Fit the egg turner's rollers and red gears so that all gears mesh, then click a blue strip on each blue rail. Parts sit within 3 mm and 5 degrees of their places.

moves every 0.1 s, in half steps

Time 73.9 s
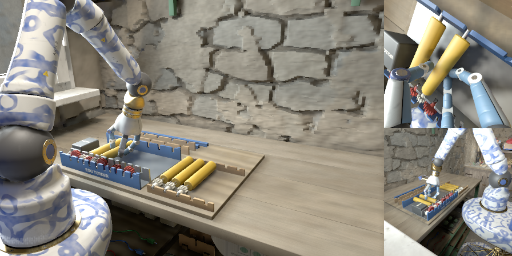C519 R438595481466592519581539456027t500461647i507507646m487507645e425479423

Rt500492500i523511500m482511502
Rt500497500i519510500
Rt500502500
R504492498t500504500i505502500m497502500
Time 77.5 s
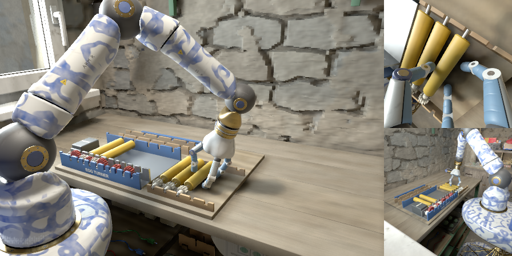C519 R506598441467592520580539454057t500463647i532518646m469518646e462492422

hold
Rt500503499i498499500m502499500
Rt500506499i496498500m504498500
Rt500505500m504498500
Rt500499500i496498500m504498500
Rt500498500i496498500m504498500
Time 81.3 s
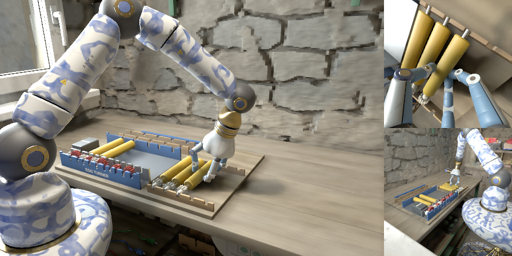C519 R506597441466592521580539455018t500467646i504506646m493506644e462492422

R497446501
R483434508500502500500t500516495i483487488m514490491
R466434521
R438458539
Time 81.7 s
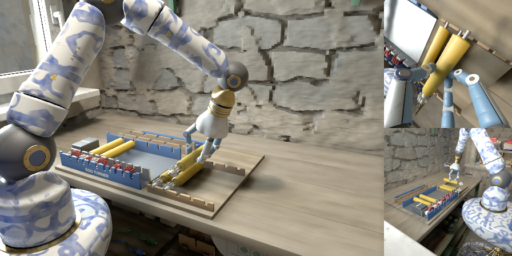C519 R500584444467592521580539454018t500466646i504506646m492505645e454485418

R416486551
R408498556
R408498556e443478497
R408498556
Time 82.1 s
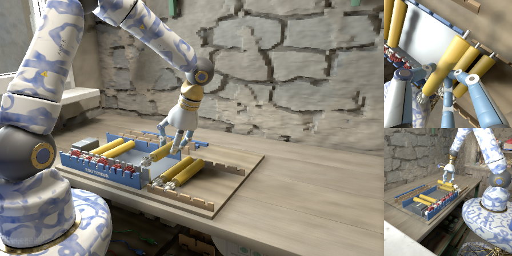C519 R480583457467592521580539454018t500466646i504506646m492505645e441479417

R406500556
R407500555
R409500554
R417502549
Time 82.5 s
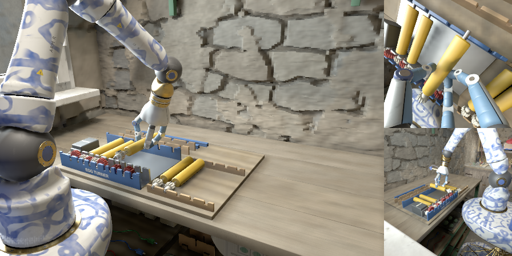C519 R459584469467592520580539454018t500466646i504506646m492505645e432476415

R431508542
R457518527
R482524510
R496516502
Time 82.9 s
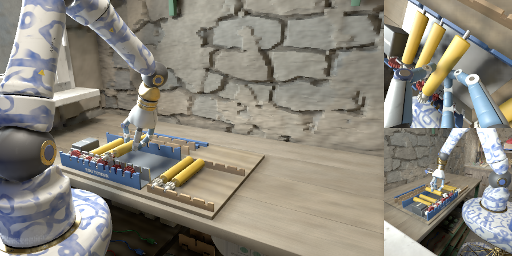C519 R451587474467592520580539454018t500466646i504506646m492505645e429476417

hold
Ri485486487
hold
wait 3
R501508498500496500500
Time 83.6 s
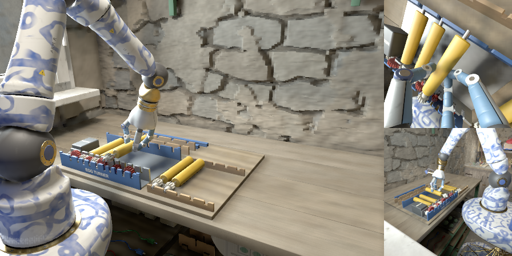C519 R451588474467592521580539454017t500466646i504505646m492505645e429476417

R501518498499494502500
R500522500
R500520500
R499518497
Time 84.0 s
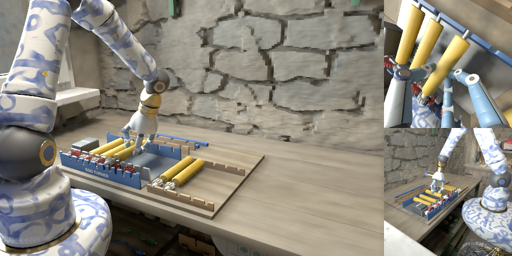C519 R451592473465592519580540456017t500466646i504505646m492505645e430478421

R501516498t500513496i488490491m511493493
R500510500t500504499i496496497m504498498
R500504500t500499500i501500500m499500500
Rt500499500i501500500m499501500
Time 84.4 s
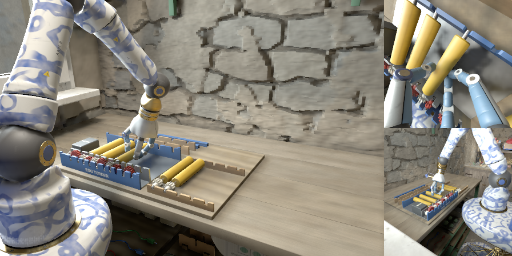C519 R451595473465592519580540456020t500464647i505506646m492506645e431479422

Rt500499500i501500500m498501500
Rt500498500i502501500m498501500
Rt500495499i507503499m493503500
Rt500490500i519508499m483509501
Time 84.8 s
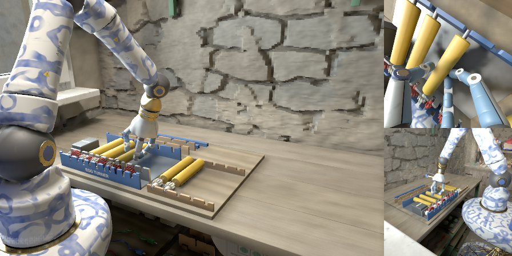C519 R451595473465592519580540456026t500461647i507508646m488507645e431479422

Rt500491500i524511500m481510501
Rt500496500i520509501m485508501
R504490498t500501500i511505501
R513468494t500503500
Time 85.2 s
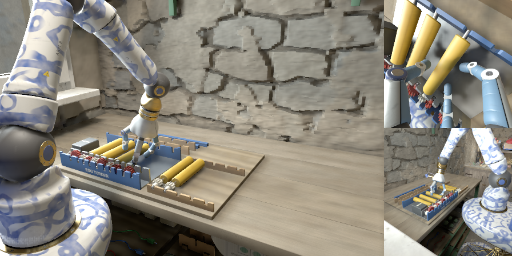C519 R451595473465592519580540456060t500454646i529517646m471517646e431479421

R531460481t500504500
R558472463t500504500
R577488452t500504500
R588498447t500505500
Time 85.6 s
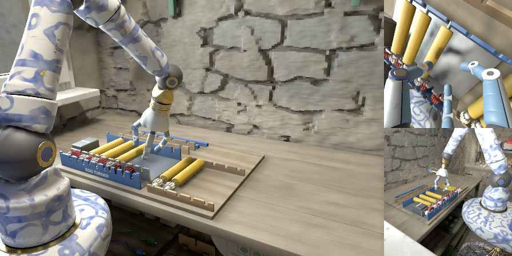C519 R463588466465592520580540456060t500459647i531518647m469518646e434477418

R588500447500502500500t500505500e535514508
R588500447t500503500e537516509
R585500447
R588500447
